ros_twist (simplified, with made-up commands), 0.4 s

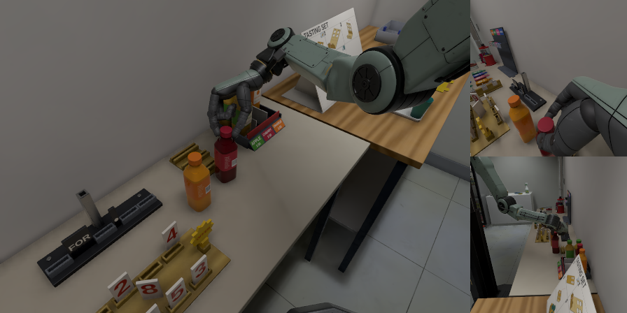R 565 31 164, -45 50 -74, 75 66 0, 13, tips 19 33 148, 21 77 150, 8 53 83, -13 49 74. Base. Camera 112 388 606, 56 -48 -68, -64 -77 2

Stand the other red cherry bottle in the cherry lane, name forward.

twist: {linear: {x: 0.004, y: -0.031, z: 0.066}, angular: {x: -0.01, y: 0.00, z: -0.45}}
gripper: {position: 0.000}
thumb: {thumb_x: 0.000, thumb_y: 0.000, thumb_z: 0.000}
index: {index_x: 0.000, index_y: 0.000, index_z: 0.000}
middle: {middle_x: 0.000, middle_y: 0.000, middle_z: -0.012}
ring: {ring_x: 0.000, ring_y: 0.003, ring_z: -0.011}
cmd_vel: {linear: {x: 0.000, y: 0.000}, angular: {z: 0.000}}
